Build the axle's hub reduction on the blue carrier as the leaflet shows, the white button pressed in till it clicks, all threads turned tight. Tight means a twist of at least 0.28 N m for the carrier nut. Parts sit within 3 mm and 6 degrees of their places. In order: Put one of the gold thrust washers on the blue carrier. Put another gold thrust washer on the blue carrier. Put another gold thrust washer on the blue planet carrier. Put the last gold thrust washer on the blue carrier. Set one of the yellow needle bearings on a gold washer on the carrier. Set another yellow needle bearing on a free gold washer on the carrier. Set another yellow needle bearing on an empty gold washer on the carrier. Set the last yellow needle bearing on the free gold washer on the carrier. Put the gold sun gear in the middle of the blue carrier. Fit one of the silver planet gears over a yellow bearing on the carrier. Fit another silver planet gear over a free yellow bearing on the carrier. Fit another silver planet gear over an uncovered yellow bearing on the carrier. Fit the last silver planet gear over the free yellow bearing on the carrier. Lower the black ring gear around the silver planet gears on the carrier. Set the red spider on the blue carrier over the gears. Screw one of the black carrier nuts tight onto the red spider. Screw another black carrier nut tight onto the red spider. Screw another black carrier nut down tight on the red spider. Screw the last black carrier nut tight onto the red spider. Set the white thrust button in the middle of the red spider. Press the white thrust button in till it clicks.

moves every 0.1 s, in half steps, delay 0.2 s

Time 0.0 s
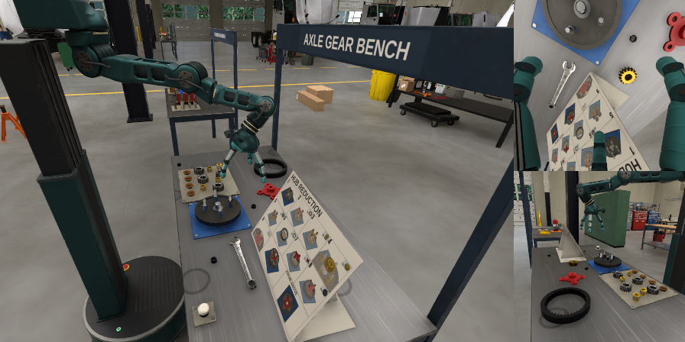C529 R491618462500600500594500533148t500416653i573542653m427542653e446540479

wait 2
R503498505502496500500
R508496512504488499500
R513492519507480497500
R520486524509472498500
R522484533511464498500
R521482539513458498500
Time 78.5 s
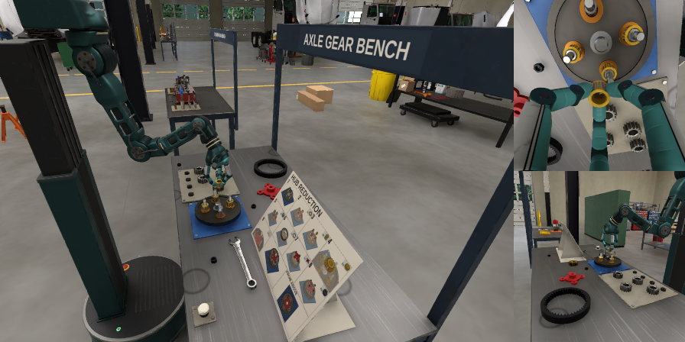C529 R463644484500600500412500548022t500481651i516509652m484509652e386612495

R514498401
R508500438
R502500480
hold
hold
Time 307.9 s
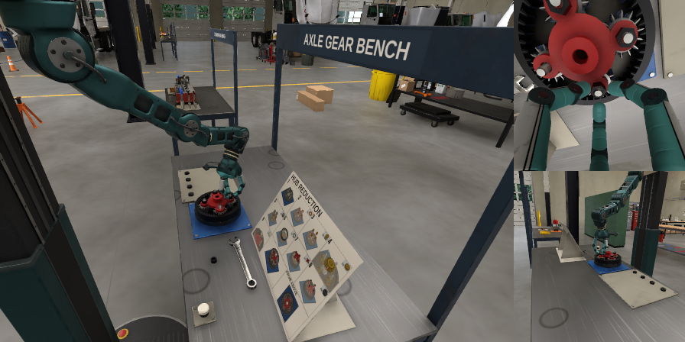C529 R475652478501600502544498590027t500478652i519511653m482510652e442570445

R498500500498382498500
R498500500498380498500
R498502498498380498500
R498500498498380500500
R498500498498380500500
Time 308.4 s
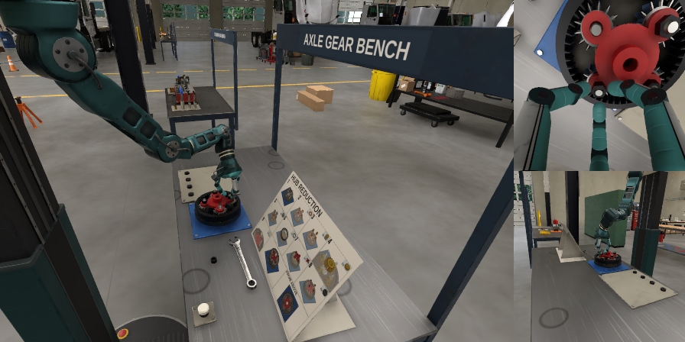C529 R474652478500600502430499572027t500478652i519511653m482510652e424588433

R500502498498380500500
R500502498500384500500
R500504498500390500500
R500506498500398500500t500502500i498499500m502499500
R502508500502434498500t500504500i496497500m504498500
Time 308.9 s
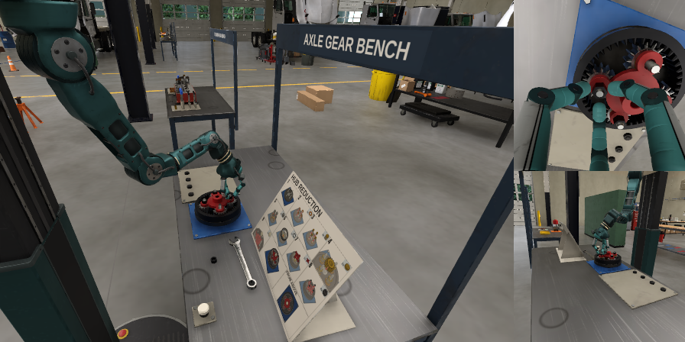C529 R474653478499600500402499480027t500478652i519511653m482510652e418595421

R502508500502474498500t500504500
R500506500t500504500i495497500m504498500
Rt500504500i500500499m500500499
Rt500504500i500500499m500500499
Rt500506497i489494494m509495495
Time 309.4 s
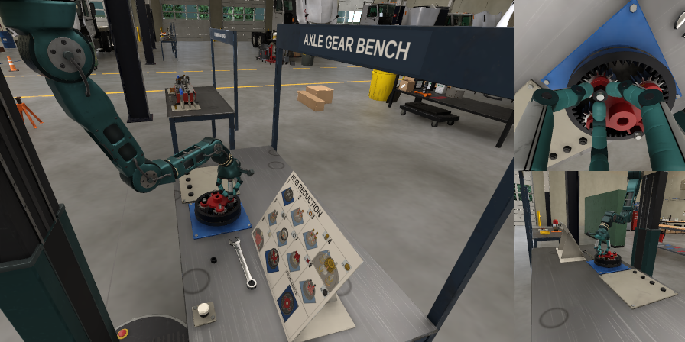C529 R474654478500600500423500436020t500483653i517510653m484509652e418596416

Rt500512493i479488489m519489490
Rt500513492i478488488m520488489
R498500498
R498502498t500512494
hold
hold
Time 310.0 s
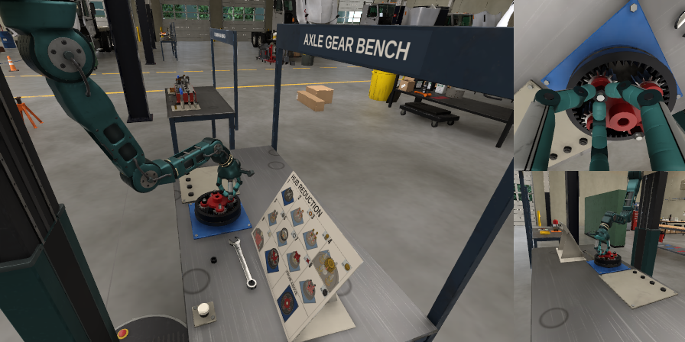C529 R474654478500600500423500436016t500485651i515509652m486508652e417596416

R498502498500542502500t500516491i475486484m524487485
R498502498500584502500t500525484i465480472m534481473
R498502500500604500500t500531478i461478465m538478465
R498502500500612498500
R498500500500616498500m537479466
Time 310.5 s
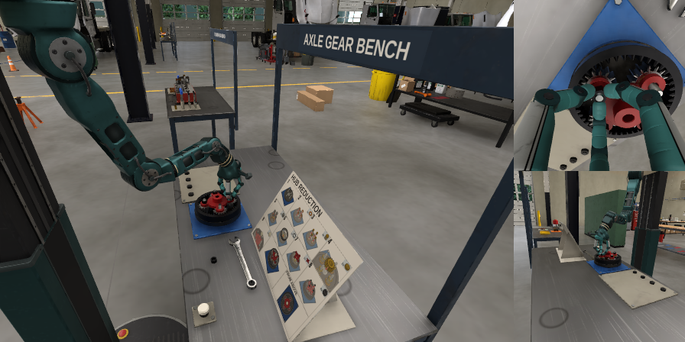C529 R474655477499600500408499461014t500485651i513508652m487508651e418595418

R500500502502616498500i463479466
R500500502502614498500i463479466
R497502504504616499500t500529480m539478465
R500508502504618499500t500523484i463478465
R500512502504616503500
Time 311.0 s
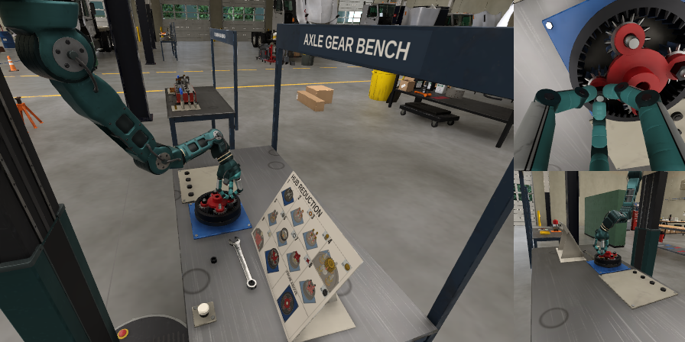C529 R474653477502600502427499568006t500491648i511506650m490506650e426586435

R502512502503616505500
R502512502503616505500
R502512502503614505500
R502512502505614505500
R502512502505616505500
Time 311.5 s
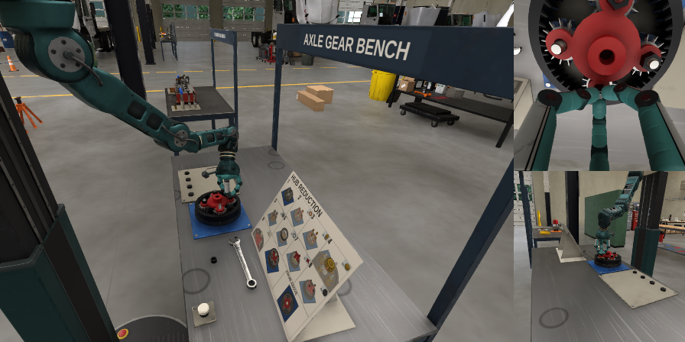C529 R474653477504600503526496597006t500491648i510506650m490506650e440572445

R502512502505616505500
R502512500505616505500
R502512500507616505500
R502512500507616504500
R502512500505618503500
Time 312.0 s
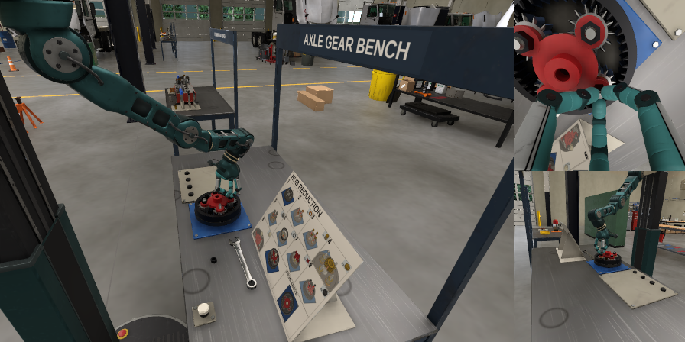C529 R474654477503600502597496524006t500491648i510506650m490506650e444576436

R502512500505618505500
R502512500503616505500
R500512500501616504500
R500512500501618504500
R500512500502618502500
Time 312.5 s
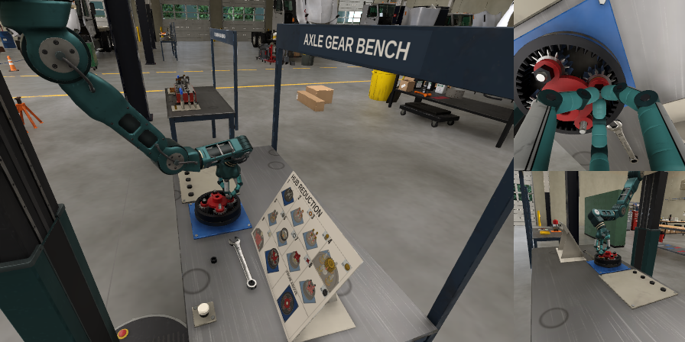C529 R474654477502600501575499434006t500491648i510506650m490506650e435587424

R500512500500616502500
R500512500502610500500
R500512500502606500500
R500510500502584498500t500522485i467481470m532481470
R500510500502544498500t500510494i480488485m520489485
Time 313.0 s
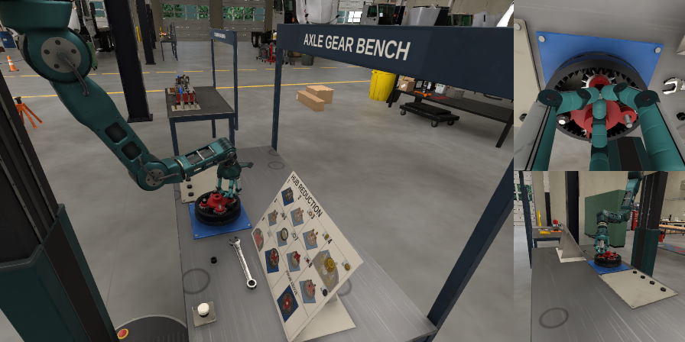C529 R474654477500600499469499405006t500491648i510506650m490506650e421596416

Rt500495502i499500499m501500499
Rt500488504i509505502m491505502
Rt500485505i510506503m490506503
Rt500484505i511507503m489507503
Rt500483506i505503502m495503502
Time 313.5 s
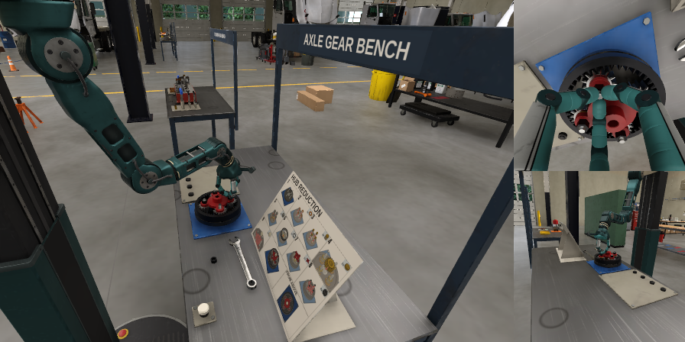C529 R474654477500600500443500418011t500489648i513507650m487507650e419596415

Rt500496501i501500500
R498498500500488500500t500502500
R498488498500466500500t500505499m497502501
R499486496500438498500i499499500
R501492496500410498500m496502501
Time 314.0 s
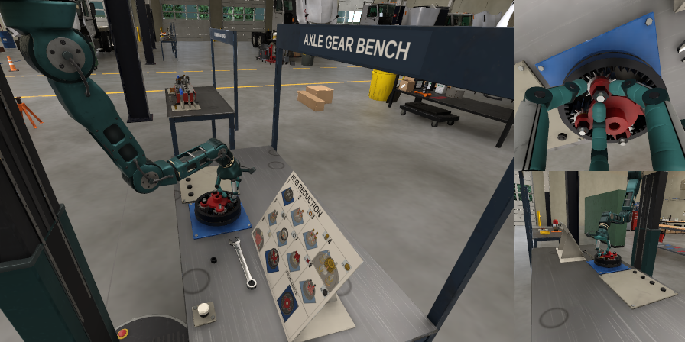C529 R474654478499600500448500414029t500475653i520512653m482510652e419596415

R502498498500392500500
R502502500502386500500m495503502
R502500502502386498500
R502498502502386498500m500500501
R502498502500386498500m502499499
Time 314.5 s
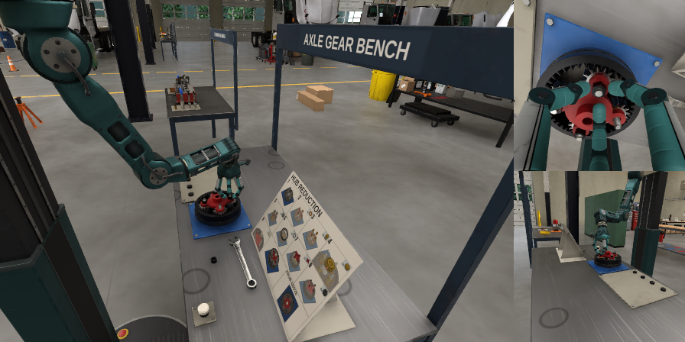C529 R474653477500600499524499403029t500478653i519511653m479512653e427593418

R502500502500386498500m503498499
R502500500500386500500
R500498500498388500500
R500498502498386500500
R500500502498386500500
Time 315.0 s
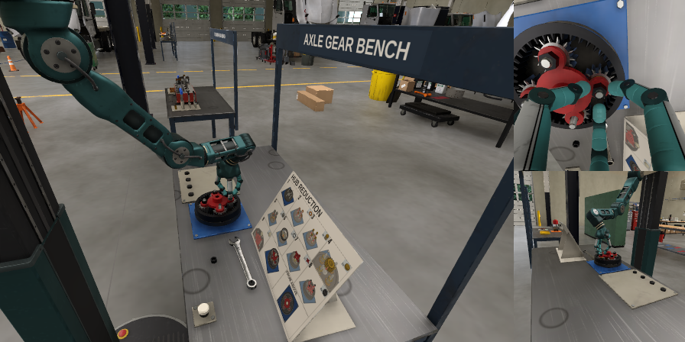C529 R474653477501600501599499484028t500478653i519511653m481511653e443578433

R500498502498386500500
R498500502498388498500
R498500502500386498500
R498500500498386500500
R498500498498386498500
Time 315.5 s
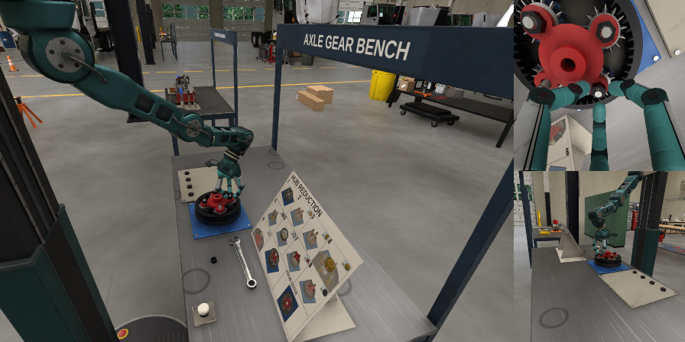C529 R474653478501600502563498578028t500478653i519511653m481511653e443569445

R498500500498388498500
R498502498498388498500
R500500500498386498500
R498500498498386498500
R498500498498386500500
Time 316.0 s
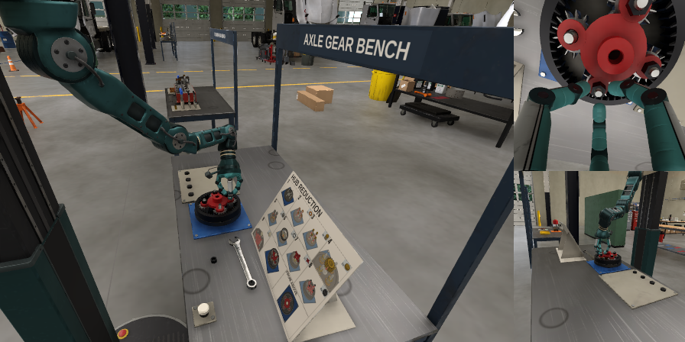C529 R474653478501600502463498593028t500478653i519511653m481511653e429583439

R498504498498386500500
R498508498498386500500
R500510498498408500500
R500512500500454500500
R500510500500488500500t500506500i495497500m505497500
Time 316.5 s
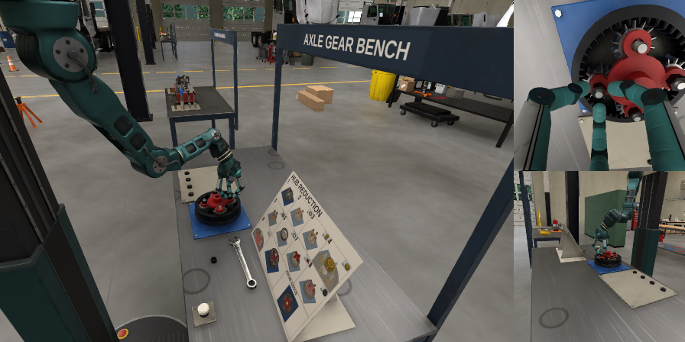C529 R474653477500600500401500514028t500478653i519511653m481511653e419593425

R500506500
Rt500506500m505497500
Rt500506500i499499500m505497500
R500500500502500500500t500501499m503498499
Rt500511494i484491491m515491491
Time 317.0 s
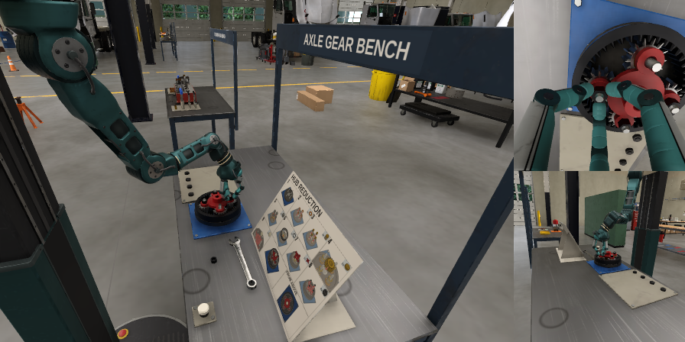C529 R474655477500600499400500502018t500483653i516509653m485509653e419593424

R498502500t500520488i474485483m525485482
Rt500519490i477487485m523487484
Rt500521488i475485482m526485481
Rt500524485i471483478m529483477
hold
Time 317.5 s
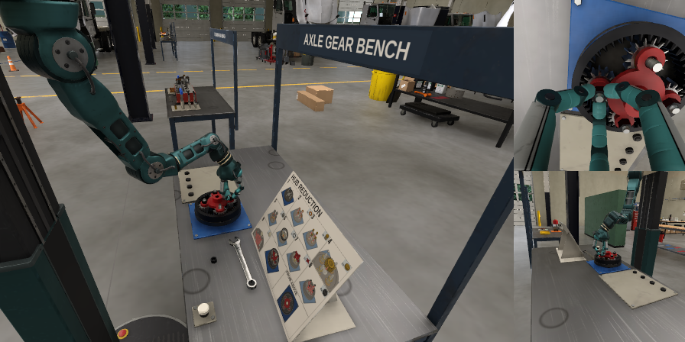C529 R474655478500600500400500502013t500485652i513508652m487507652e419594424

Rt500524486
hold
R500498500500522500500
R498500500502566498500
R498500500505600497500
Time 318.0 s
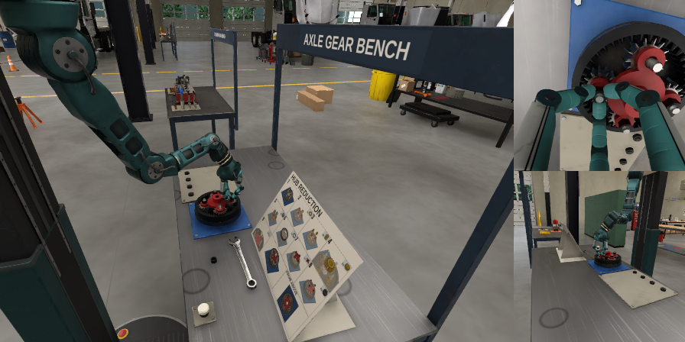C529 R474655477500600500400500508013t500486652i513507652m487507652e419593424

R498500500504614499500t500525485i470483477m530482476
R497502504504618499500t500526483i467481471m536478468
R497506505505620497500t500528481i464479466m540476462
R500514502502608498500t500523483i467481470m533481469
R500512502502584502500t500524483m534480469
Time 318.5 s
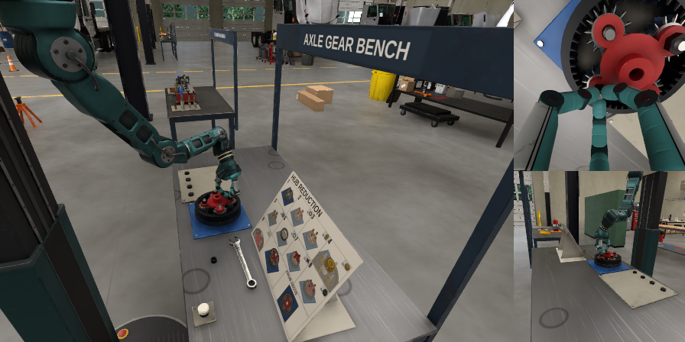C529 R474654477503600504453498588005t500491649i510506650m490506651e428584438

R500512502501566504500t500525482i466480468m534480467
R500512502501560504500t500525481i465480467m535480466
R500512502502548502500
R498514502502528502500
hold
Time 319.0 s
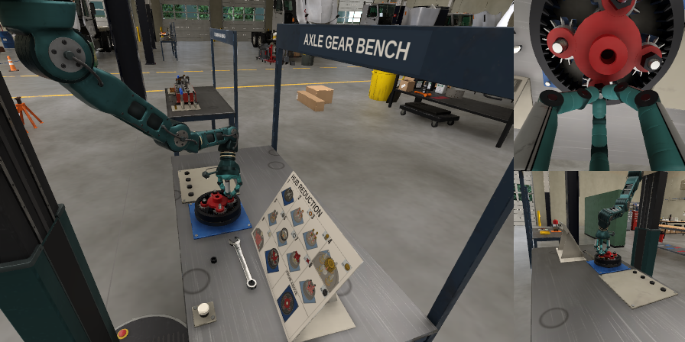C529 R474653477503600503510497599007t500490649i511506651m490506651e436575444

R500514500
hold
R500514500500498500500t500525483i466480469m534481469
R500514500500482500500t500513492i479488484m521488484
R500512500500474500500t500496501i499499498m501500498
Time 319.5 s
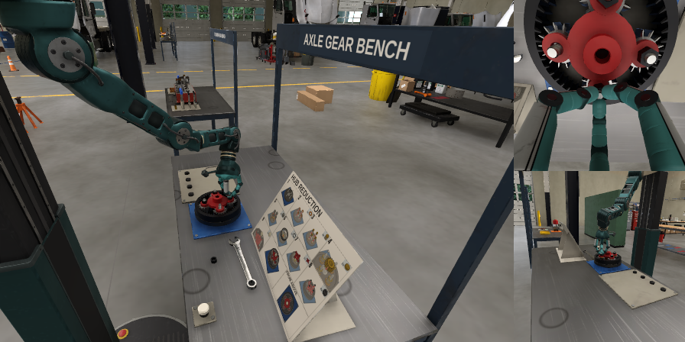C529 R474653477503600503512497599007t500490650i511506651m490506651e437575444

R500510500500480500500t500488503i508505502m491505502
R500506500498486502500t500486504i510506502m490506502
R500496500497486504500t500484505i511507503m489507503
R500490500497468504500t500492502i505503501m496503501
R500492500498436500500t500499500i501500500
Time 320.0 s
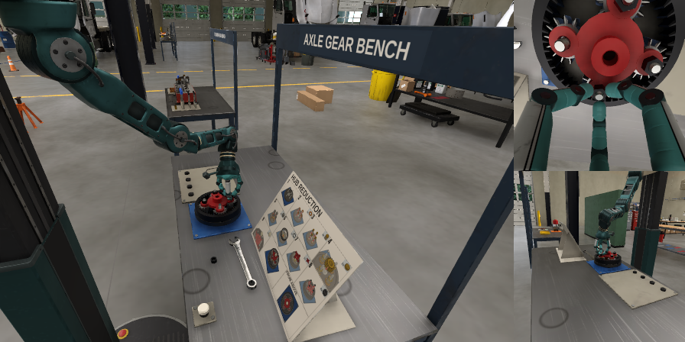C529 R474653478502600502495498600028t500477653i519511652m481511652e434577443

R498498500498410498500t500503499m501499500
R498500500498402500500
R500500500498402500500
R500500498498404500500
R498492487498422500500t500499500i501501500m499501500
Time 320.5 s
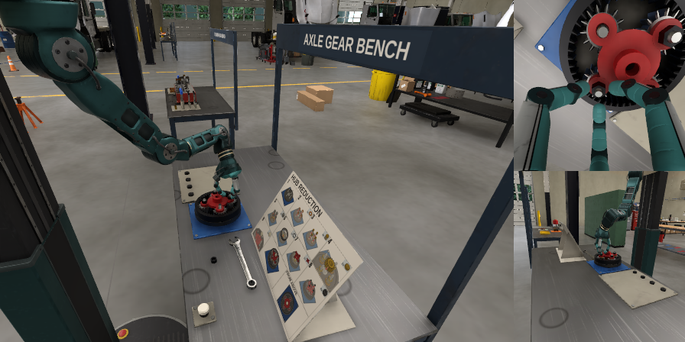C529 R474652478501600501427500568029t500477652i519511652m480511653e425587435

R496472469500458500500
R493466445
R487482422
R486498405
R487502402
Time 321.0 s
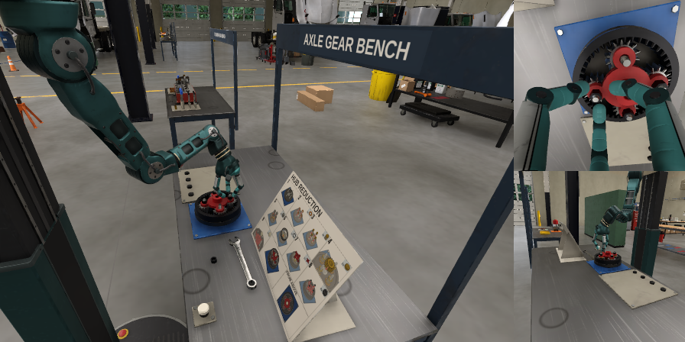C529 R473647469500600501407500537031t500476652i520512652m479512653e419594423

R487506402
R487514404
R486522405
R487530410
R487538412
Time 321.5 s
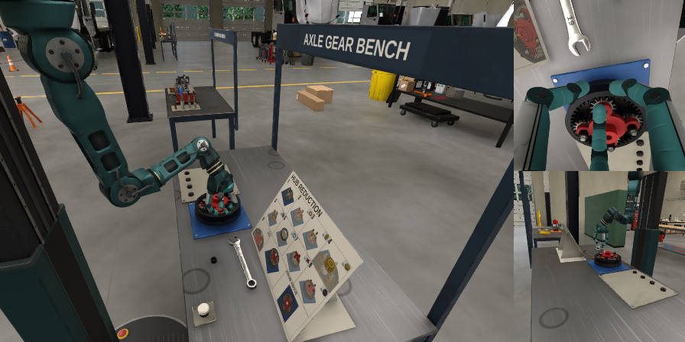C529 R469650440500600501407500538031t500476652i521512652m479512653e405600401

R487542412
R487542412
R487542412498500500500
R489534431
R495518464
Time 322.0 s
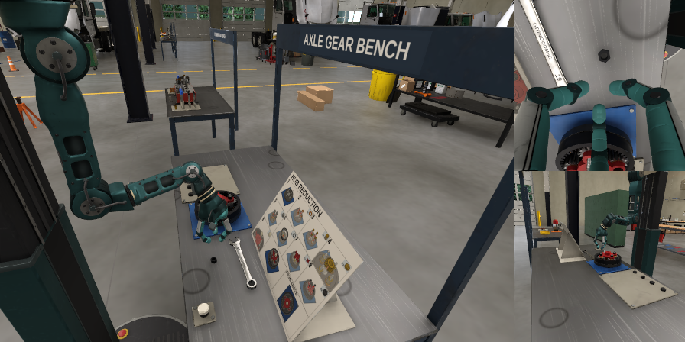C529 R466661416500600501407500538031t500476652i521512652m479512653e391600391

hold
hold
hold
hold
hold
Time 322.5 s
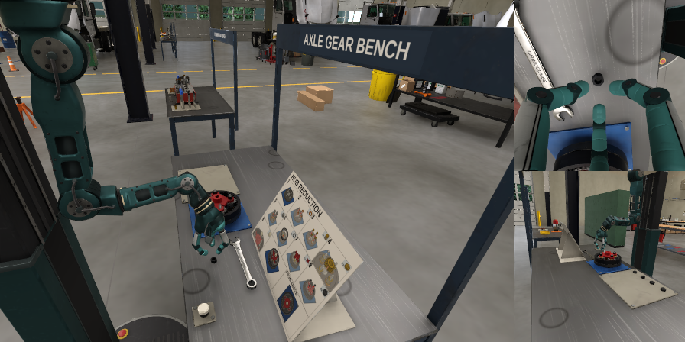C529 R465663412500600500407500538031t500476652i521512652m479512653e389600390

hold
R502500500
hold
hold
hold
R502518502500514500500
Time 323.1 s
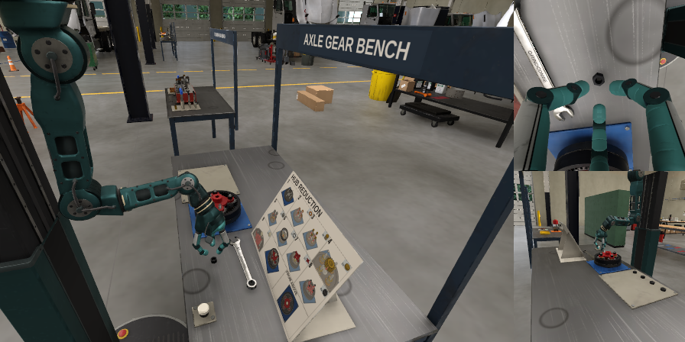C529 R465663412500600500407500538031t500476652i521512652m479512653e389600390

R502538502500526500500
R502544502500524500500
R502540502500518500500
R502534500500510500500
R498528500
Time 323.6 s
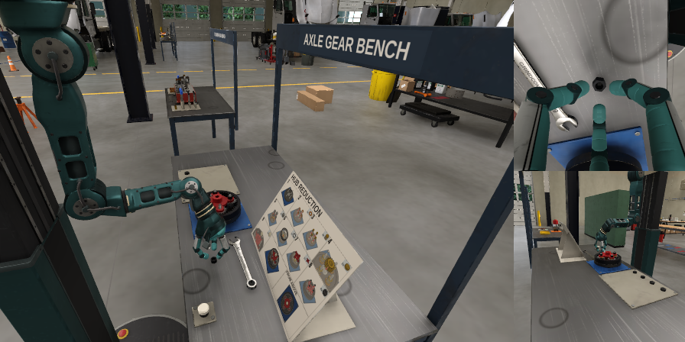C529 R465669412500600500413500550031t500476652i521512652m479512653e392600392

R498516500
hold
hold
Rt500503500i498499500m503498500
Rt500505500i496498500m505497500
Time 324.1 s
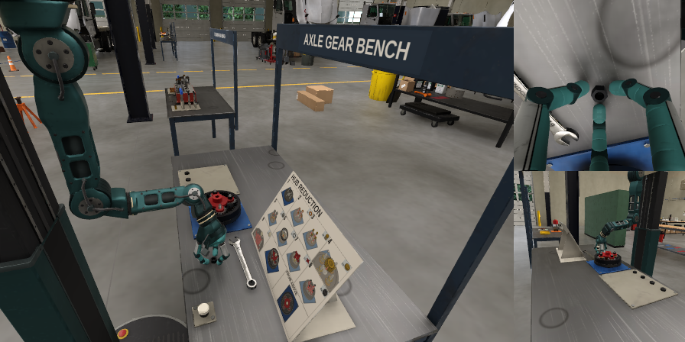C529 R465675412500600500416500554031t500476652i521512652m479512653e394600392

Rt500505500
Rt500505500i496498500m505497499
Rt500505500i496498500m505497499
Rt500505500i496498500m505497500
Rt500505500i496498500
Rt500504498i494497497m505497497
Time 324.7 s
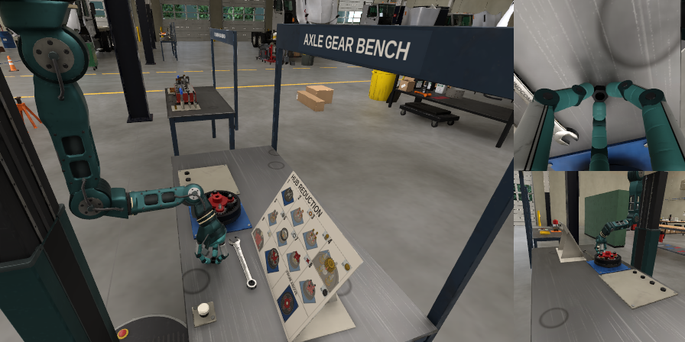C529 R465675412500600500416500554018t500483653i516509652m485508652e394600392

Rt500512493i484491490m515491490
Rt500519488i476486483m524486482
Rt500520487i475486482m525486481
Rt500519489m524486482
Ri476486483
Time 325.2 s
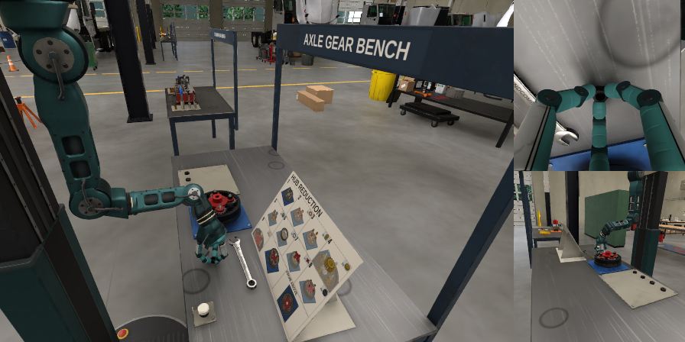C529 R465675412500600500416500554013t500486652i514508652m488507652e394600392

Rm524486483
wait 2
R502476502
R504452509500498500500
R512446531500484500500
R520452555500470500500
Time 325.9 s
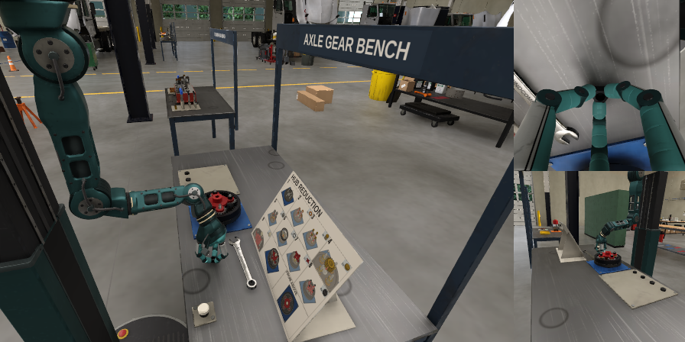C529 R466672413500600500416500554013t500486651i514508651m488507651e393600392

R528458575500460500500
R532464586500456502500
R533468588500454502500
R531468588500454500500
R529468587502454500500
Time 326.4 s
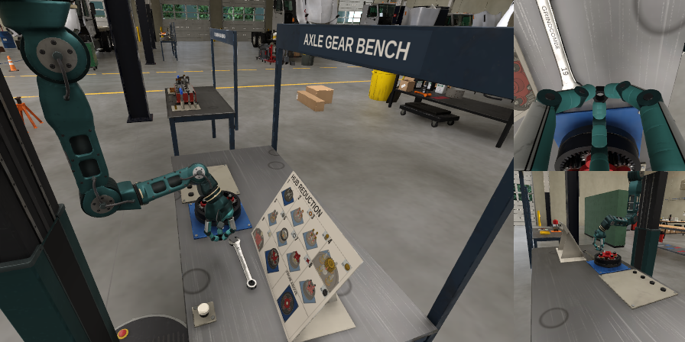C529 R472660430500600500403500524013t500486651i514508651m488507651e403601398

R530468586502454500500
R532468586502454500500
R531468588502454500500
R534466586502454500500
R529470579502458500500
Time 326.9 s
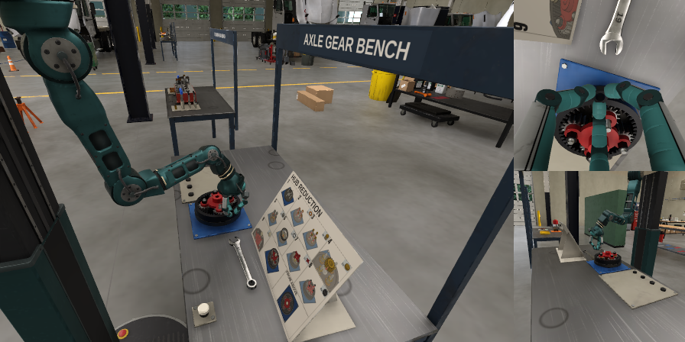C529 R481651454500600500402500481013t500486651i514508651m488507651e415598409

R518480551500474498500
hold
hold
R498500498
R500500498502500500500 B499500500
